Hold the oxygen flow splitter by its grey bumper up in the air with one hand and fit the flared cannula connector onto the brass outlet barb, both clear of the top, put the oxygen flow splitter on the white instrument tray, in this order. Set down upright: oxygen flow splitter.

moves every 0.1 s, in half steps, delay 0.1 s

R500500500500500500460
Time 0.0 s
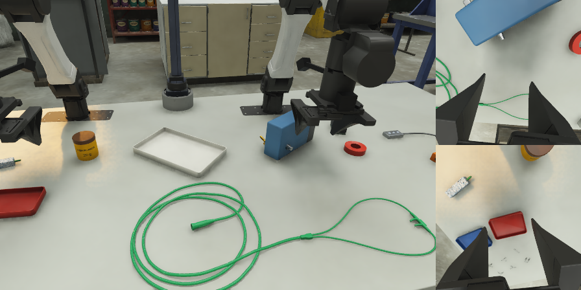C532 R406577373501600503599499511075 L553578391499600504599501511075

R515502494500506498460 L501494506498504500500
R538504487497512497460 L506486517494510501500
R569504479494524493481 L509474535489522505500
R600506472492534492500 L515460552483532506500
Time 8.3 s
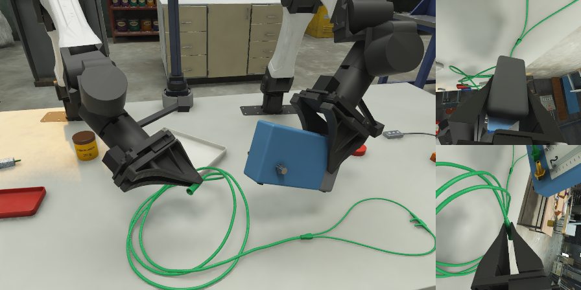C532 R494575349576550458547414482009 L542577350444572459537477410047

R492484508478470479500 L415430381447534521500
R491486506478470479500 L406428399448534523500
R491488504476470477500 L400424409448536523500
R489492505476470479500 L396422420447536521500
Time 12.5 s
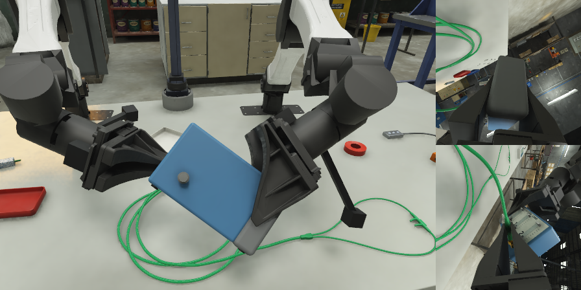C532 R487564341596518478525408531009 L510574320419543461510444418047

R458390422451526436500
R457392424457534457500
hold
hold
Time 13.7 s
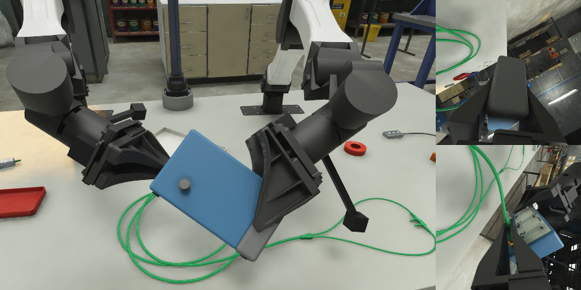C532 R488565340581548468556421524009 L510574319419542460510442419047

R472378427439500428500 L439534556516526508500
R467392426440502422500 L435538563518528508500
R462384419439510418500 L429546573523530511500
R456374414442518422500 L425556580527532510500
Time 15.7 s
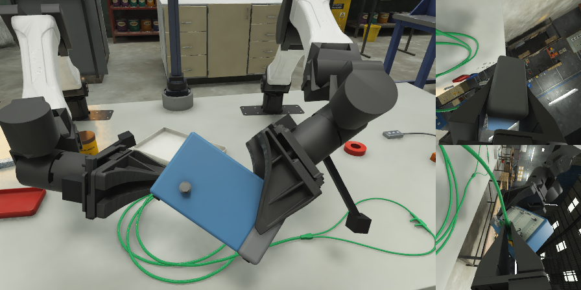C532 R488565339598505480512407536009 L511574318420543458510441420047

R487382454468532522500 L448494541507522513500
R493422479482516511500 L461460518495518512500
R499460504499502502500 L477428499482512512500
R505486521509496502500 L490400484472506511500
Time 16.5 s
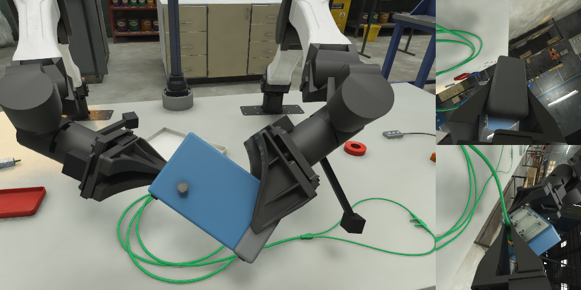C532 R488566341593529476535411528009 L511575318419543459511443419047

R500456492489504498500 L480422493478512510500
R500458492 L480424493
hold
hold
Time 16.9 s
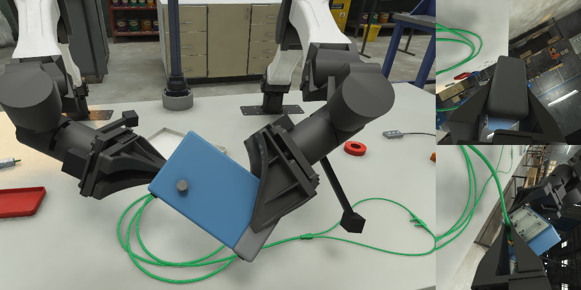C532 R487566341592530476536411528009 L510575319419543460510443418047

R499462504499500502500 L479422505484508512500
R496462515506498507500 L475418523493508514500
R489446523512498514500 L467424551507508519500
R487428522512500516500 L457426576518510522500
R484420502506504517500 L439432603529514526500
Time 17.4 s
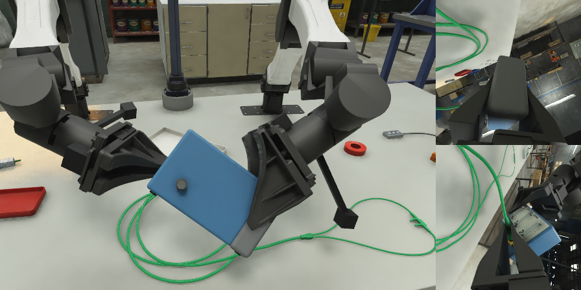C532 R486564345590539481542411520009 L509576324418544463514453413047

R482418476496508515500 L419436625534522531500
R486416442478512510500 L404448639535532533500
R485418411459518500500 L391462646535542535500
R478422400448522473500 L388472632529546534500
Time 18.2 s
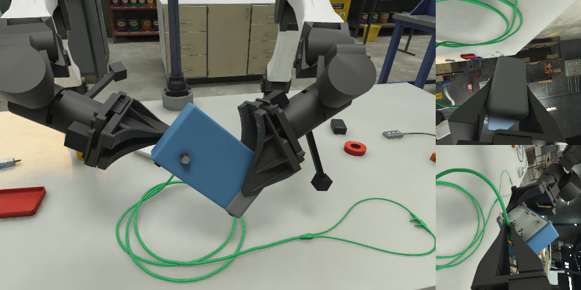C532 R484558352596528492529404500009 L507575338417546468523476406047

R462430394472556418500
R460418396462550462500
R462406394452546516500
R470416392453542553500
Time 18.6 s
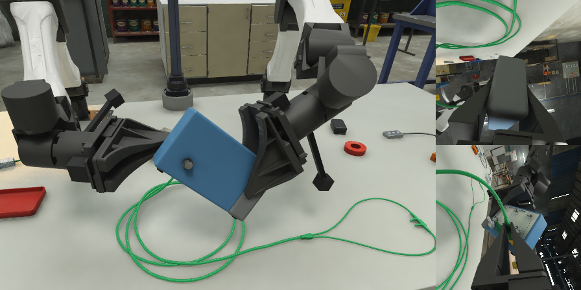C532 R484558352599499490499400502009 L508575338418547468524476406047

R477424388454540565500
R484426384450538566500 L384450608
R486420384445534554500
R478416392444532514500
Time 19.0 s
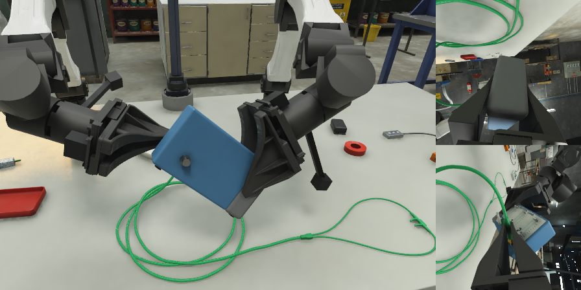C532 R484557352593535494535407505009 L507574339417546468523476406047

R470418402447534468500
R468422403447538435500
R468426401452546423500 L387464612
R467436397465552416500
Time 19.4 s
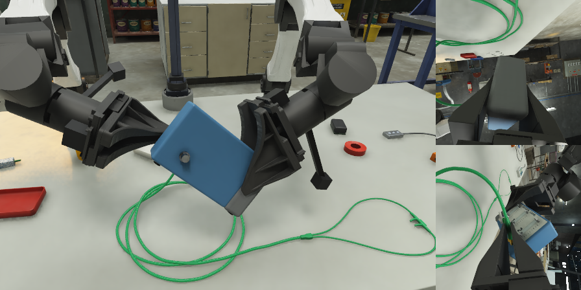C532 R484556352596527491528404502009 L507574338417546468523476406047

R463442400476556419500 L385460612
R463426400465550467500
R465414397455546519500
R472422394456542554500
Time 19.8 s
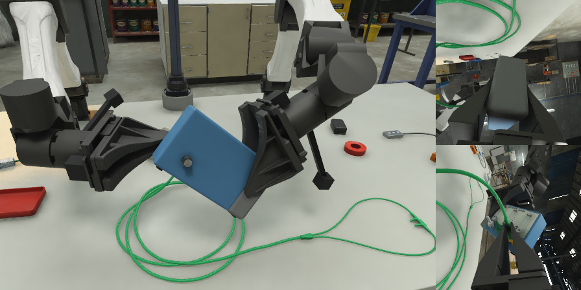C532 R484557352599498490498400503009 L508574338418547467524476406047

R478434400459536561500 L385452604513550536500
R486456435474526547500 L412444571503538528500
R494476477492512527500 L441434535491526523500
R500494508507502511500 L468426506483514516500
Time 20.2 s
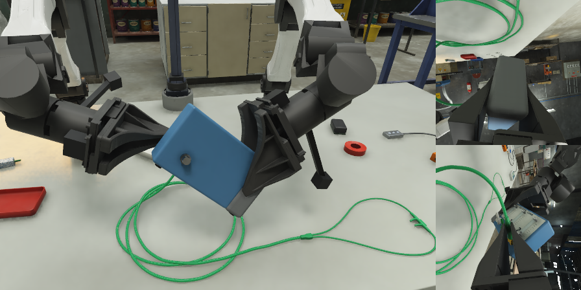C532 R484556352594533494533406505009 L507573338417546468523476406047

R506508532520494505500 L491420482476504512500
R506510534520494505500 L500416473474502511500
R503510528
R503508514509498504500 L486418483474508512500
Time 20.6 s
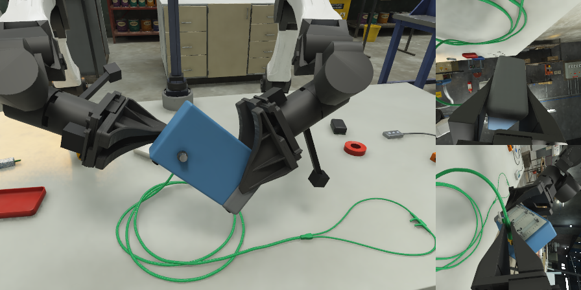C532 R484556354594534497534406502009 L508573339417546468524477406047

R502502500503502503500 L474422494477512514500
R501502498500502502500 L474422494477512514500
L478424493
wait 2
R501502498500500502513 L479428497481510513500
R498502500 L479430499482510512500
R487492505500500500500 L480430501
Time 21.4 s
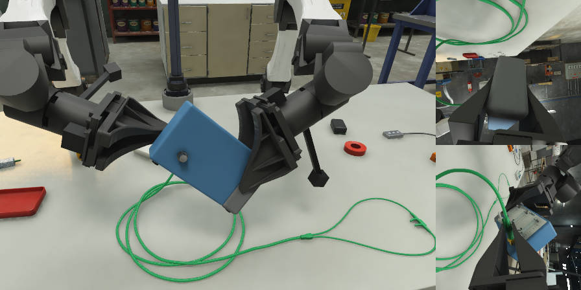C532 R484556354594535497535406502022 L507573339417546469524478405047

R470482511500500498500 L479428499482508512500
R442472516 L478430503482500511500
R417462514500502498500 L476432512484490510500
R403462497498510499500 L471432532488476509500
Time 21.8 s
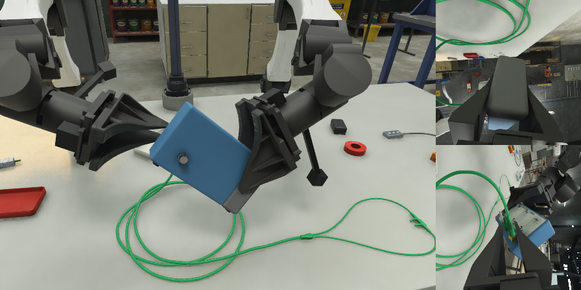C532 R477555355594535497535406501022 L507575341418547467527481406047

R401468481498516499500 L462428548492464510500
R408480467498518499500 L457426560495454514500
R420488460500518498500 L455424560496452515500
R438492466500514498500 L456428558497450515500
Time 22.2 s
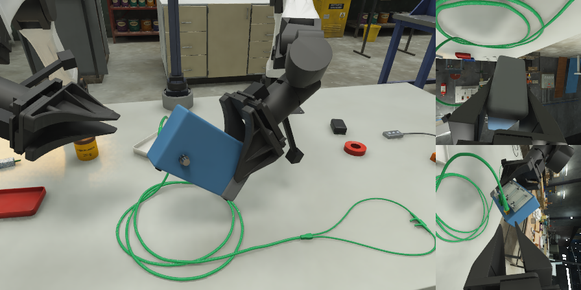C532 R460552350593535487535406497022 L504577353430553451553491415047

R458494473500510498500 L456430556497448515500
R475496483 L454434556499446515500
R489498490 L450436557499446515500
L447436554500446516500
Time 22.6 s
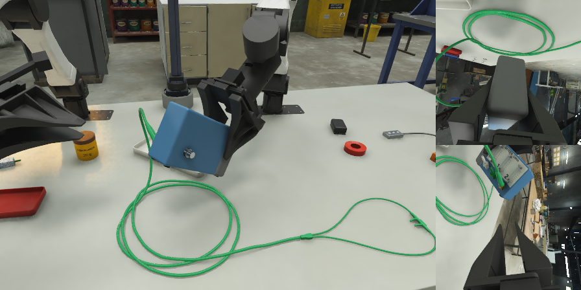C532 R453552346592535481535406495022 L499578367448560440577502436047

L444438551500446516500
L441434545500444518500
L438434542500444518500
L435442538502442518500
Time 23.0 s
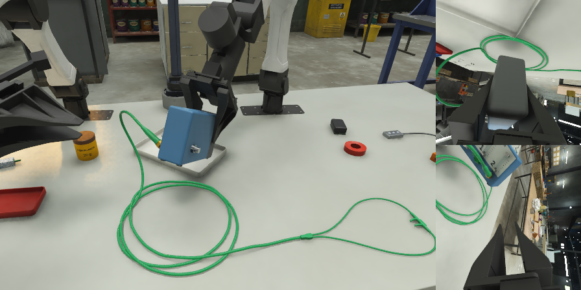C532 R453552346592535480535406496022 L493580383472571436594509468047

L432446533500442516500
L430454527502442516500
L433462531503442514500
L438468532505442511500
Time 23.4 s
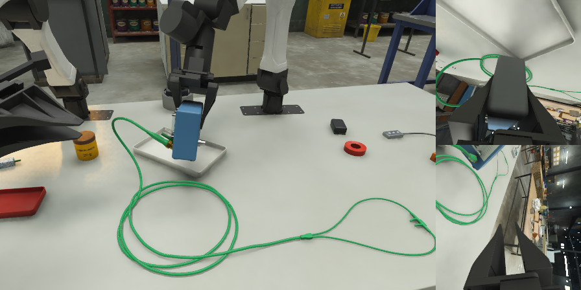C532 R453552346592535480535406496022 L485580399498582443599510510047

L442472533506442509500
L443474535508442508500
L445476536510444508500
L448478533510450508500
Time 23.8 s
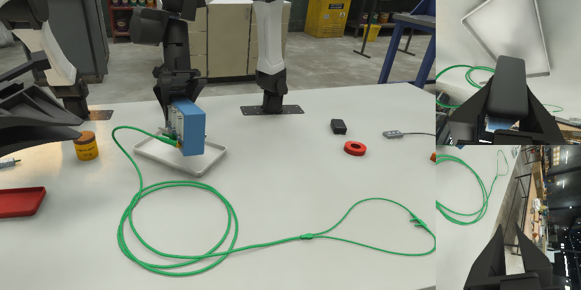C532 R453552346592535480535406496022 L478581410517589458589505546047

L457480527508458506500
L467482518503470505500
L478482510499480504500
L485482499497490503500
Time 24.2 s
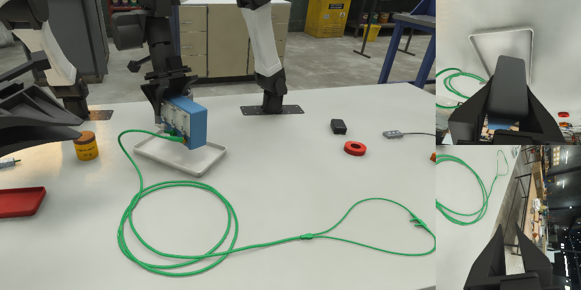C532 R453552346592535480535406496022 L472581418524593473574500567047

hold
hold
hold
L500502482490498500500
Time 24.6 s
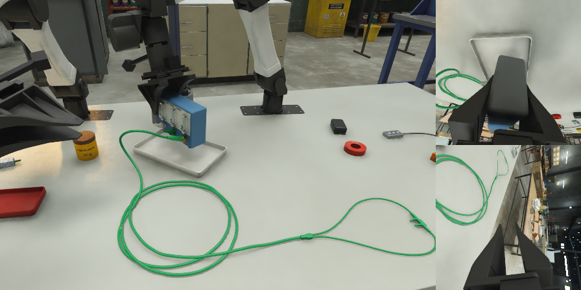C532 R453552346592535480535406496022 L471581418525594475572499569047

L506520474489496497500
L508538473
L511542477490498494500
L511534479
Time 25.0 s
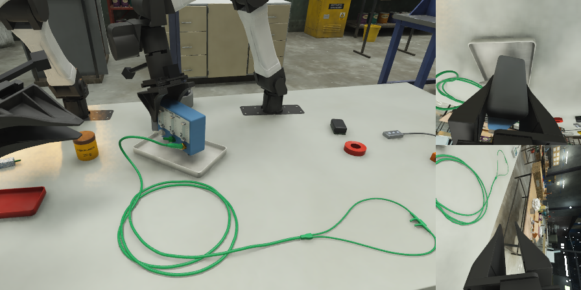C532 R453551346592535480535406496022 L471586417525593475571500570047

L512520481
L510508481
L508502482
L508500484
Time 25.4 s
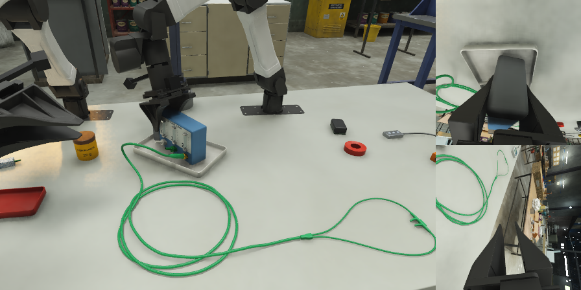C532 R453551346592535480535406496022 L471592417526593475571499570047

L508502484
L509508487493498498500
L508510490497498497500
L506510492498498499500
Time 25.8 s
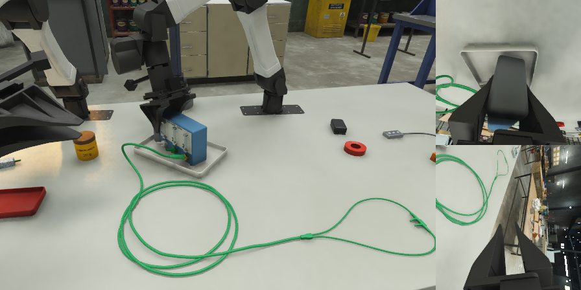C532 R453551346592535480535406496022 L472592416527593474571499570047

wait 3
L505508495500498498528
L505506497
L505504497
L505498497
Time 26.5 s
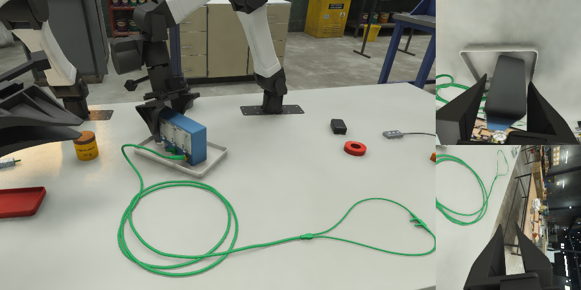C532 R453551346592535480535406496022 L472592416527593474571499570075

L500476498498498500500
L492450502496500501500
L486424503497500503500
L482408509
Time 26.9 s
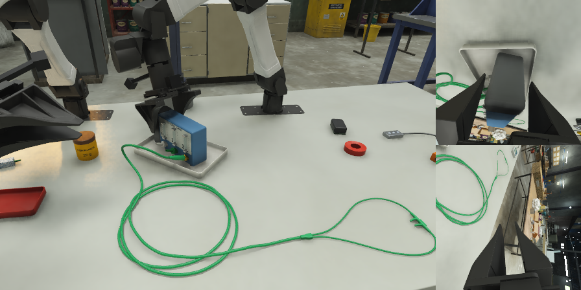C532 R453551346592535480535406496022 L472590417528593474571498570075

L481396513493504512500
L481392517491508521500
L485408516491508523500
L489428513493508520500
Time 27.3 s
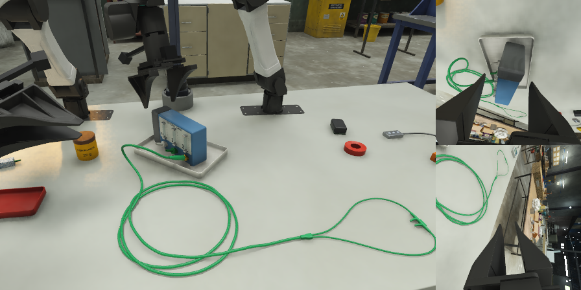C532 R453551346592535480535406496022 L469573418522593471573504569075

L494456510
hold
hold
hold
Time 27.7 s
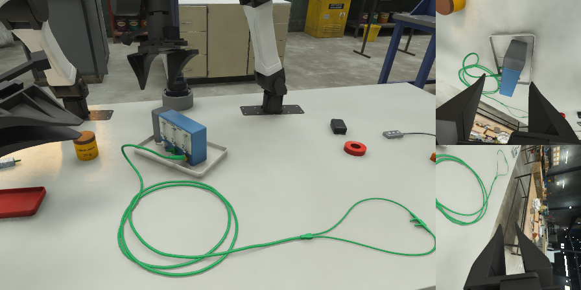C532 R453551346592535480535406496022 L468566419514594468574512567075

hold
hold
hold
hold
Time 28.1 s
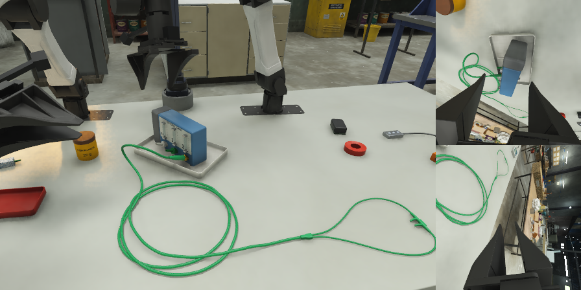C532 R453551346592535480535406496022 L468566419514594468574512567075

hold
hold
hold
hold
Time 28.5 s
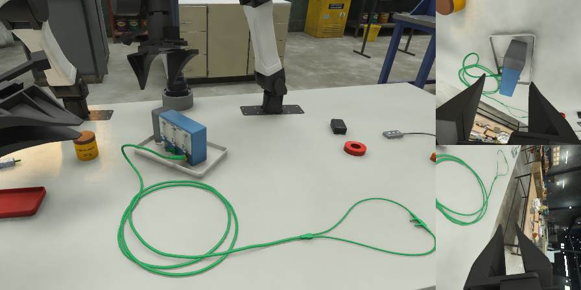C532 R453551346592535480535406496022 L468566419514594468574512567075

done
